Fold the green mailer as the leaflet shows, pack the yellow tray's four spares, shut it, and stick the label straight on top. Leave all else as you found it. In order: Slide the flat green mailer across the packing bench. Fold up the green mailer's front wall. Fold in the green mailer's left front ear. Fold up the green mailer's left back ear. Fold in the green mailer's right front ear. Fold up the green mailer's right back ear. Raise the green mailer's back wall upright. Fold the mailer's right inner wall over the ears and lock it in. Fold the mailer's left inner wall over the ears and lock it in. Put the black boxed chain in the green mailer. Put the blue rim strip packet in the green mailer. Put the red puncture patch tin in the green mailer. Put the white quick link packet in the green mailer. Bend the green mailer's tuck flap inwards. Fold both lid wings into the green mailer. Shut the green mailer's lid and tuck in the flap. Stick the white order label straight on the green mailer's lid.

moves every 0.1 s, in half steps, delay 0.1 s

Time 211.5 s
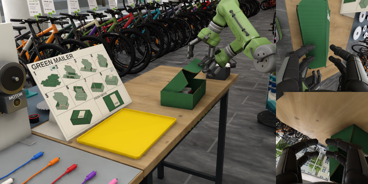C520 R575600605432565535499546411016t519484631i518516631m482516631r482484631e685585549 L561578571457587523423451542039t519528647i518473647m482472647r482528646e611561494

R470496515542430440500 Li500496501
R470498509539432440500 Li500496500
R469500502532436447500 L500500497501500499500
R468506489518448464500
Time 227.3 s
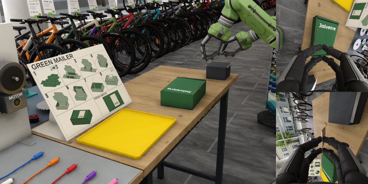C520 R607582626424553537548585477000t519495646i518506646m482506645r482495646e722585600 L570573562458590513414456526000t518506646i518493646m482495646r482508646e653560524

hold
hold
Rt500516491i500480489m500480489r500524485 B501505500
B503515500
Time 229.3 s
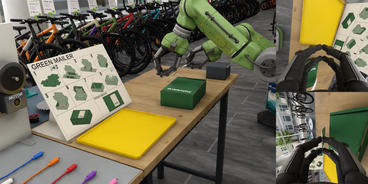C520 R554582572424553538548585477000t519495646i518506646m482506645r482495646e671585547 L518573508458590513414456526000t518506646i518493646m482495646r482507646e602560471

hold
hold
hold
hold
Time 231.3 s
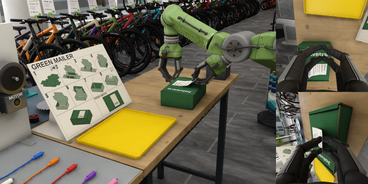C520 R561600568431564534558577472000t519496646i518506646m482506645r482495646e677584547 L530591547498600501410497545000t518506646i518493646m482495646r482508646e584550494

Rt500520489i500476487m500477487r500528483 L513504530
Rt500523485i500472482m500472482r500532478 L526510562
Ri500471482m500471482r500533478 L536514583
Ri500470481 L542514591
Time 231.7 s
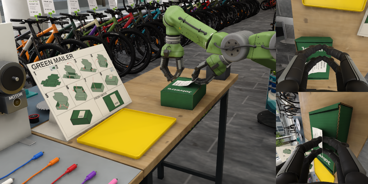C520 R561600568431564534558577472000t519496646i518506646m482506645r482496646e677585547 L533593555498600501410498544000t518506646i518493646m482495646r482508646e584550497

Rm500471481 L544514596
L541516590
L530528563
L519540535
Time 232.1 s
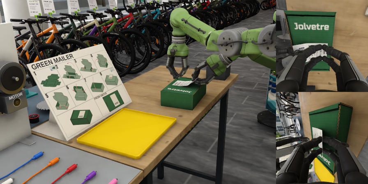C520 R561600568431564534558577472000t519496646i518506646m482506645r482496646e677584547 L541597575498600500410498545000t518506646i518493646m482495646r482508646e584549509

L509538514
L503530503
L501524499
L501522496i500503499
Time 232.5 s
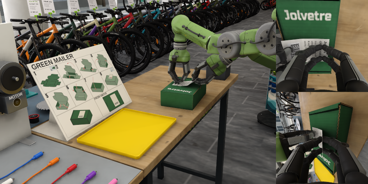C520 R561600568431564534558577472000t519496646i518506646m482506645r482496646e677584547 L543604578497600501410497544000t518506646i518494646m482495646r482507646e585551512

L501524496t500490494i500515492m500516492r500485492
Rt500518490i500477487m500477487r500526484 Lt500481489i500527483m500528483r500473483
Rt500506497i500491497m500492497r500509496 Lt500477486i500532479m500532478r500468479
Rt500499500i500501500m500501500r500499500 Lt500478487m500532479r500469480
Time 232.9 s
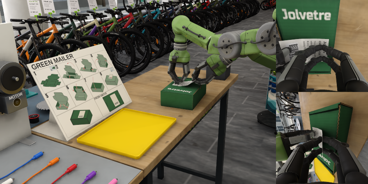C520 R561600568431564534557577472000t519496646i518506646m482506645r482496646e677584547 L542605578497600502410496544000t519505644i518495645m482496645r482506644e585552512

Rt500499500i500501500m500501500r500499500
Rt500499500i500502500m500501500r500499500 Lt500501502i500500502m500499502r500500502
R500500500t500498499i500502499m500502499r500499499
Rt500494500i500506500m500505500r500493500 Lt500500502i500502502m500500502r500498502
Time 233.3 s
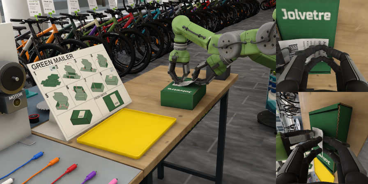C520 R562600568431564534557577472000t519494646i518508646m482508646r482493647e677584547 L542604578496600502411496544000t519505645i518494645m482495645r482507645e585552512

Rt500489500i500513500m500512500r500487499 Lt500497498i500506497m500507497r500493497
Rt500490501i500514500m500510501r500489500 Lt500487493i500520489m500520489r500480489
Ri500512500m500505501 Lt500478487i500531480m500532479r500469480
Rr500498501 Lt500477487i500532479m500533478r500467479
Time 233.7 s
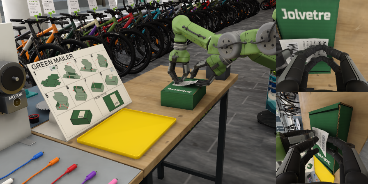C520 R561600568431564534557577472022t519483646i518520646m482518646r482482646e677585547 L542604578496600502410496544000t519505645i518494645m482495645r482506645e585552512

Lr500468479
R504498499500498500500 Lm500532479
R507498499499486499500t500499500i500501500
R511498497500472497500
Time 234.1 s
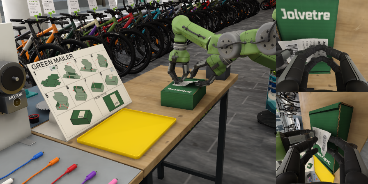C520 R561600568430564532558577473026t519482647i518524647m482519647r482481647e677585547 L542604578496600502411496544000t519504645i518495645m482496645r482505645e585552512

R513498496501468499500i500499500
R517498494500472500500
R520498491500482500500i500499500
R524498490500494500500
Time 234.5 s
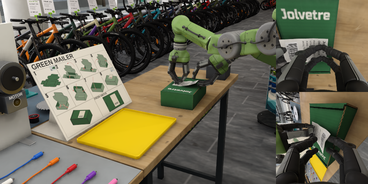C520 R563600567425564517563577486024t519481647i518521647m482519647r482481647e682584545 L542604578497600502411496544000t519504645i518494645m482496645r482505645e585552512

R532498484500508500500i500501500
R534498483500516500500i500498500
R539498477500522500500
R544496475500524500500i500498500
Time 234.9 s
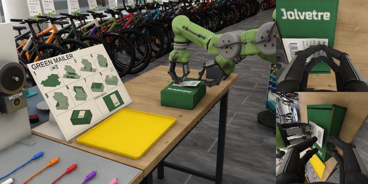C520 R570600564427564522562577482024t519481647i518521647m482519647r482481647e688582545 L542604578496600502411496545000t519504645i518495645m482496645r482505645e585552512

R530496484500516500500
hold
hold
hold
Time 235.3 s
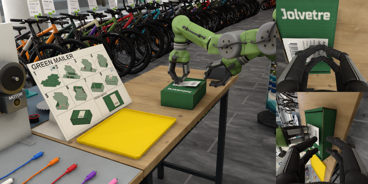C520 R575599561429564529559577476023t519481647i518519647m482519647r482481647e693581549 L542604578496600502411496545000t519504645i518495645m482496645r482505645e585552512

hold
hold
R497502500
hold
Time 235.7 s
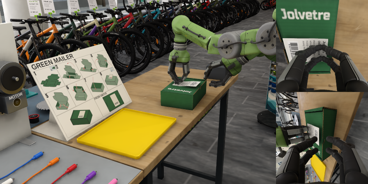C520 R575599561429564529559577476023t519481647i518519647m482519647r482481647e693581549 L542604578496600502411496545000t519504645i518495645m482496645r482505645e585552512

hold
hold
R512476520 L504504493
R526452542 L508488491500500500500
R529440559499504496500 L524484484510500521500
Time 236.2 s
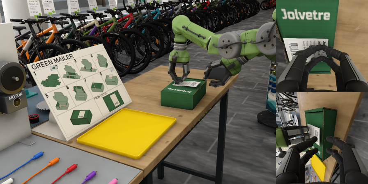C520 R576598563429564529560577476023t519481647i518519647m482519647r482481647e693581548 L542604578497600502411496545000t519504645i518495645m482496645r482505645e585552512

R528438569496510493500 L544484475520500542500
R521440582491518486500 L551492471522498541500
R510446602486528478500 L536500477512498522500
R497452620481534471500 L520514486
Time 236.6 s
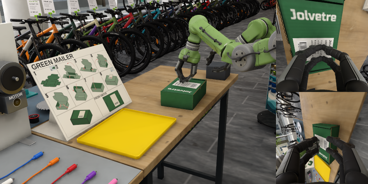C520 R581585578435569531562572469023t519481647i518519647m482519647r482481647e686581542 L549602575475596513414472542000t519504645i518495645m482496645r482505645e597562500

R489456629480538466500 L506528497500500500500
R492458620480538469500 L500528503
R496460599483532475500 L500516500t500484490i500525485m500525484r500475485
R501470568490522482500 L504506496t500490495i500515493m500516492r500485492
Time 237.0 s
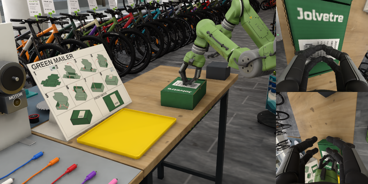C520 R581577604460585533564552444023t519481647i518519647m482519647r482481647e655576554 L551605574472595514415469541000t519504645i518495645m482496645r482505645e600565497

R502484533497512492500e478464520 L504494496t500498498i500505498m500505497r500495497e500504500
L513484490t500500499i500501500m500501499r500498499
L534480480i500501500m500501499r500498499
L548488474t500499499
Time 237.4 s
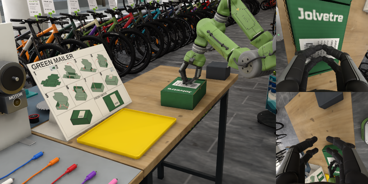C520 R581573613470590532562544435023t519481647i518519647m482519647r482481647e647568561 L552604573472595514415469542000t519507646i518494645m482495645r482507646e600566496

L538500478
L524514487i500502499
L508524494
L501524499
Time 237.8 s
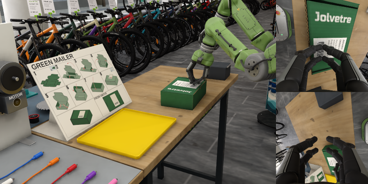C520 R582573613470590532562544435023t519481647i518519647m482519647r482481647e648568560 L560603569472595514415469542000t519507645i518494646m482494646r482507646e604568492

L500514500
hold
hold
L499510499
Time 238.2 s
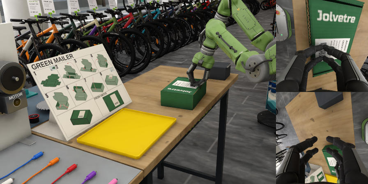C520 R582573613470590532562544435023t519481647i518519647m482519647r482481647e647568560 L560605569472595514415468542000t519508646i518496644m482496644r482508646e604568491

hold
hold
L491488477
L481464454
L468440432
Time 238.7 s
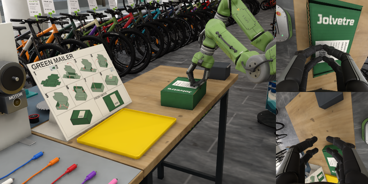C520 R581573613470590532562544435023t519481647i518519647m482519647r482481647e647568560 L559604566472595514415469542000t519508645i518494645m482495645r482508646e604568490

L459430416500498503500i500501500r500497499
L448436404501494504500t500505501i500494501m500494501r500505500
L437448402501492507500t500518501i500480502m500480502r500518501
L430458403501490507500t500525501i500473501m500472501r500526501
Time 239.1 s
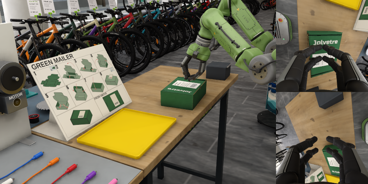C520 R581573613470590532562544435023t519481647i518519647m482519647r482481647e647568560 L549591549470594515414467539004t519511646i518491646m482492646r482510646e604566482

L425460405501490507500t500520500i500478500
L425460405500490508500
L428458402500490508500t500503500
L430458400501490507500i500499500r500501500
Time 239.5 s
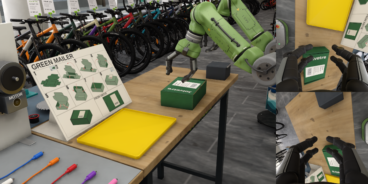C520 R581573613470590532562544435023t519481647i518519647m482519647r482481647e647568560 L533582529464592514414462533051t519534646i518466647m482467646r482534647e603565475

L430458403501490507500
L437466416501492507500t500499500r500499500
L450472431501494507500m500501500
L470482459499496504500i500501500
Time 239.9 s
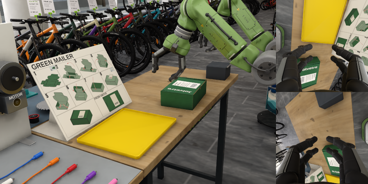C520 R581573613470590532562544435023t519481647i518519647m482519647r482481647e647568560 L519575510460591514414457527052t519534647i518466647m482466646r482534647e600563472

L490490485
L500496497499498501500
Le513488496
Le513488496
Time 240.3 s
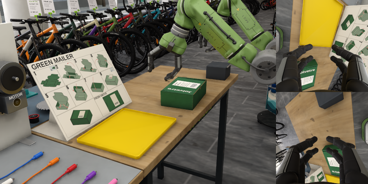C520 R581573613470590532562544435023t519481647i518519647m482519647r482481647e647568560 L516573506458590513414457525051t519534647i518467647m482466646r482534647e598562471

hold
hold
hold
hold
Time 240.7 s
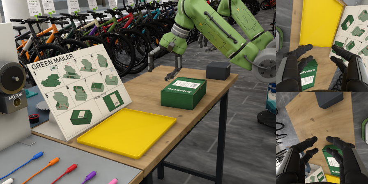C520 R581573613470590532562544435023t519481647i518519647m482519647r482481647e647568560 L516573506458590513414456526051t519534647i518467647m482466646r482534647e599561471

L503498500
hold
hold
hold
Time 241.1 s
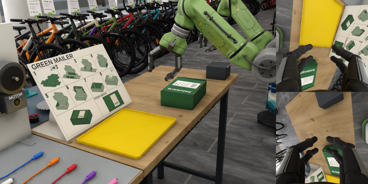C520 R581573613470590532562544435023t519481647i518519647m482519647r482481647e647568560 L516573507458590513414456526051t519534647i518467647m482466646r482534647e599560471

hold
hold
hold
hold
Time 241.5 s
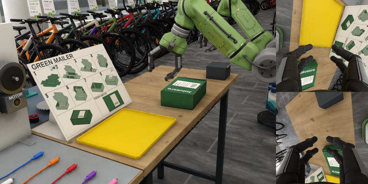C520 R581573613470590532562544435023t519481647i518519647m482519647r482481647e647568560 L516573507458590513414456526051t519534647i518467647m482466646r482534647e599560471

done
